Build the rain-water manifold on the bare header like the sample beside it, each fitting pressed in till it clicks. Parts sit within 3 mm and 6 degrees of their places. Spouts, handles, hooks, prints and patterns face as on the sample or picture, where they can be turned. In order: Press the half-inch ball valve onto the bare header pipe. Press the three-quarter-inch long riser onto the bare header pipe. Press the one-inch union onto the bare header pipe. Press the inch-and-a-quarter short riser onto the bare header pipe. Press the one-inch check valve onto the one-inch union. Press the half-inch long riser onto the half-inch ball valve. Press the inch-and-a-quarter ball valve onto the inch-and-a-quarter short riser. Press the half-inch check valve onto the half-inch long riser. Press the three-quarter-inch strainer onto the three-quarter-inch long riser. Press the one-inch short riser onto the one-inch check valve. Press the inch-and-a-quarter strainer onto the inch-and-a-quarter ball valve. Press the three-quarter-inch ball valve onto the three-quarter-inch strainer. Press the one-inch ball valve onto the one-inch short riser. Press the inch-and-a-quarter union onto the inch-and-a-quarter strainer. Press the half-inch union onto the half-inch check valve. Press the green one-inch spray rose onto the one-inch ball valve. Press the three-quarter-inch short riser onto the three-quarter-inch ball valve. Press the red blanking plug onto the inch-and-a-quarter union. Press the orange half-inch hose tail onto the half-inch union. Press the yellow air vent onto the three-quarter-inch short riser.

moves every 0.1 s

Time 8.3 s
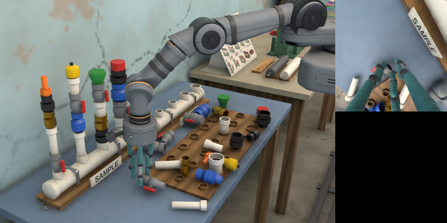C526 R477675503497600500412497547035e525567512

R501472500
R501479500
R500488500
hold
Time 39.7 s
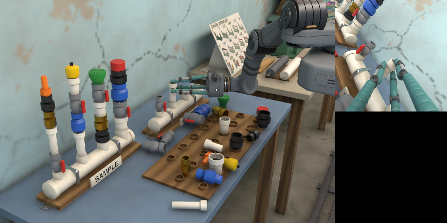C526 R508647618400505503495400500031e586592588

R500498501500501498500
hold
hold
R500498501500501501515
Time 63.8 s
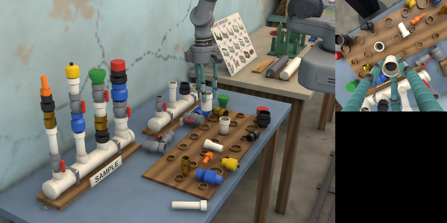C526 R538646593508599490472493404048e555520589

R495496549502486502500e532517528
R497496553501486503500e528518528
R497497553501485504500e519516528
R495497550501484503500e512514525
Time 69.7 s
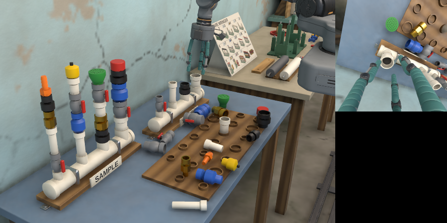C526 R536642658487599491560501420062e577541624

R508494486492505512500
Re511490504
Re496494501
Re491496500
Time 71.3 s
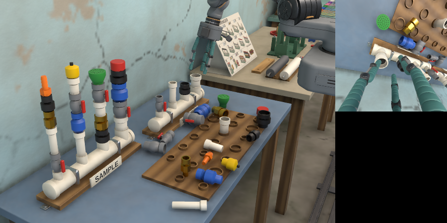C526 R537640655476596486556502417062e574538619

R500500500e497513490
Re497514492
Re498515491
Re498517492
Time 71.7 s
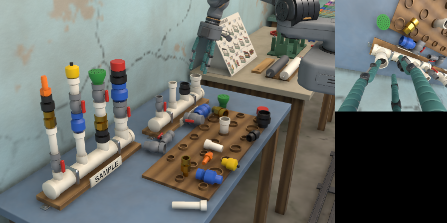C526 R537640655476596486557502418062e573544615

Re499518491
R499500500500500500500
Re499521494
Re499526493
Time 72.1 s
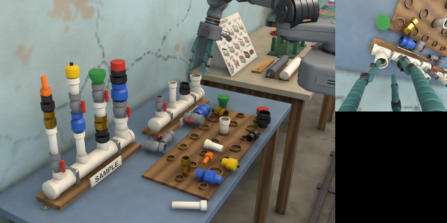C526 R537640655476596485556502417062e573552612

hold
R503501493499502503509
R509503483497507508500
R516506473497509509500
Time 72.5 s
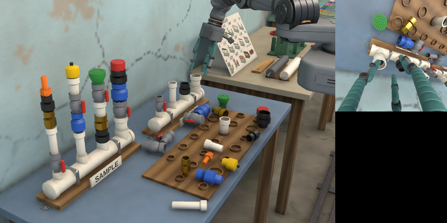C526 R539641651470594485552503415068e576555607

R520511466499509506500
R522518464502507500500
R524523465505503494500
R523524469506498489500
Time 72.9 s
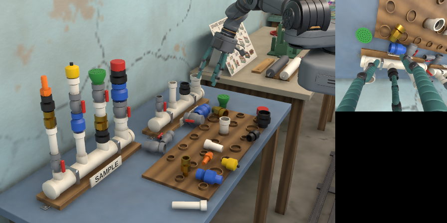C526 R547648636466594491544507410071e582554590

R521523472506494486500
R518521477506491485500
R515519481505490485500
R512517484504490486500
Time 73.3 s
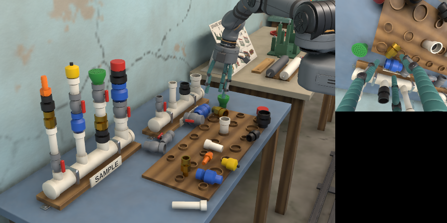C526 R555657625487599496555504416071e579554580

R509516488503491488500
R506515492502494491500
R504512496501497495500
R502507498501498498500
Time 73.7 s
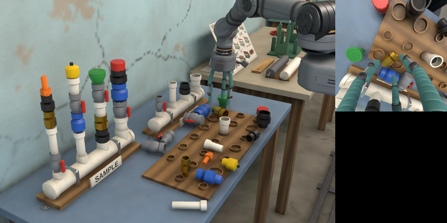C526 R558664621500600498563498422071e575557577

Re507530485
R500500500
hold
Re504519493
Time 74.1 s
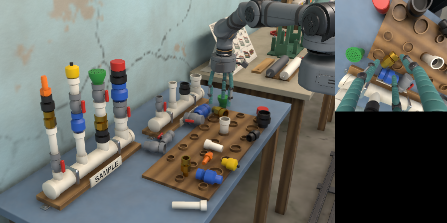C526 R558664621500600499563499423071e577564573

hold
hold
hold
R501505500
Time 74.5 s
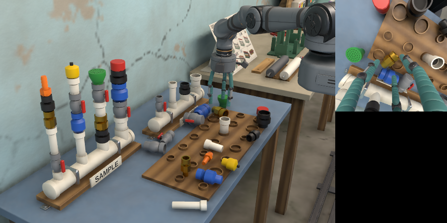C526 R558664621500600499563499423071e578569571

R501511501
R502518501501501500500
R502523502
R501524500
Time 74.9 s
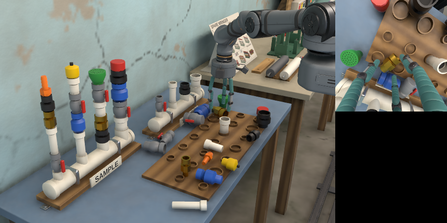C526 R559671621501600499563499422071e578574572

R500520501
R499512501
R500505500500500500460
R500502500500500500460
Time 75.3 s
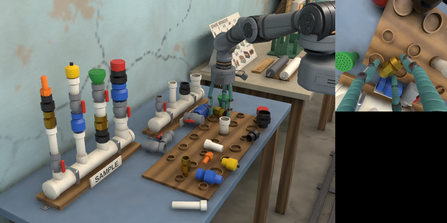C526 R559677622501600499563499422070e577577573

R500502500500500500460
R500501500500500500460
R500501500500500500460
R501500500500500500490
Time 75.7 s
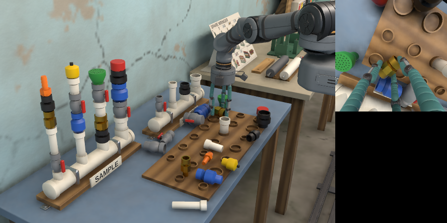C526 R559678622501600499563499422054e577578573

R501500500500500500490
R500500500500500500490
R500500500
R500496500e501501498
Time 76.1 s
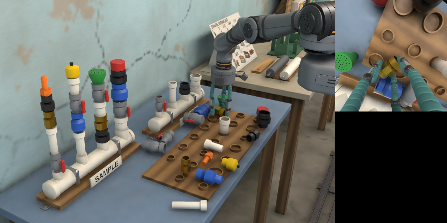C526 R559678622500600499563499422053e577578573

R500491500
R500480500
R500471500
R500470500500500500490
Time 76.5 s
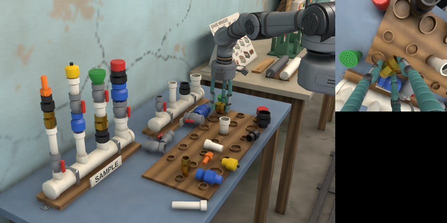C526 R559670622500600500563500422052e578573572

R500478499500500500490
R500488500500500500490
hold
hold
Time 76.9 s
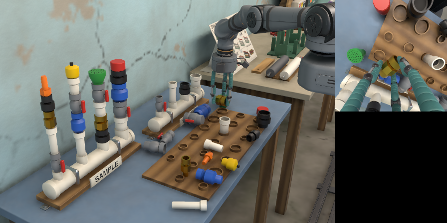C526 R559664622500600500563500422052e579568571

hold
hold
hold
R499498501499503501500
R498497501498506502500
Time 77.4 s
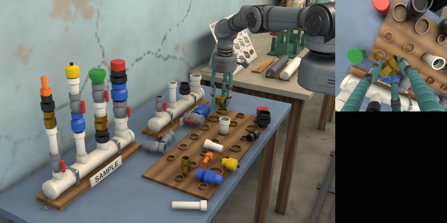C526 R559664622500600499561499421052e579568571

R496495501496509504500
R494494501495512506500e504497509
R493492503494515508500e507497510
R493492503494516508500
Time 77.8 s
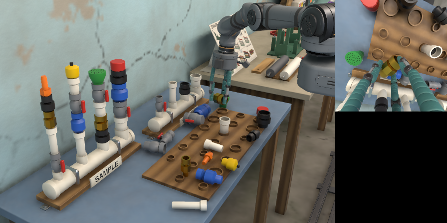C526 R556662622491599493547498412052e580567575

R492491504493516508500
R492492503493515508500
R491491503493515508500
R491491503493515508500
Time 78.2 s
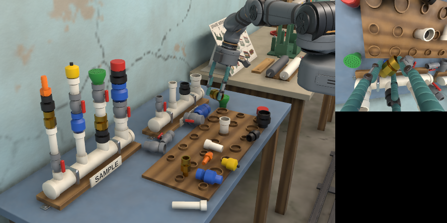C526 R553658624477596488525494403052e583564580

R491491504492515508500
R490491505492515508500
R490491504491515508500e507500509
R490491504491514508500
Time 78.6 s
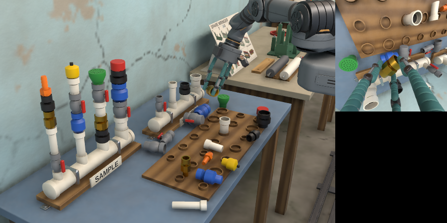C526 R548654626462591484504484401052e586563585

R490491504491514508500
R489490505491514509500
R488491505491513509500
R489491505490513508500
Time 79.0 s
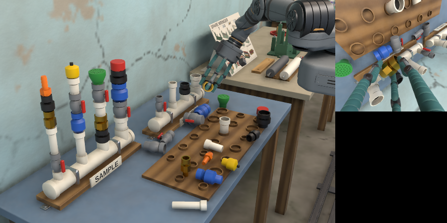C526 R543650628447583482487471405052e588562589

R489491505490513508500
R489491505490513509500
R489491505489512509500
R489491505488512509500e505507509
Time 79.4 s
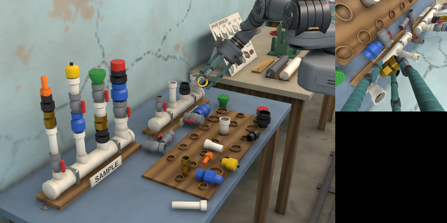C526 R538646630433572481474454415052e591563594

R489492506488512509500
R489492505489512509500
R490492505488511508500
R490492505488511508500
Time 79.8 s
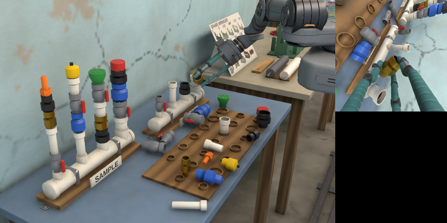C526 R534643633421559483467436430052e593565597

R490493505488511509500
R490493505487510509500
R491493505486510508500e503509506
R491494505487510508500
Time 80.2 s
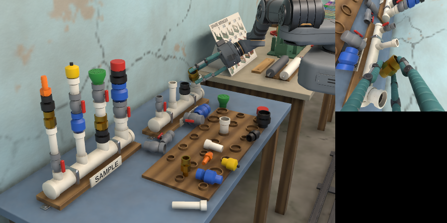C526 R529640636412545486467420449052e594568601

R491494504487509509500
R491494504486509509500
R492496504485509508500
R492496505486509508500
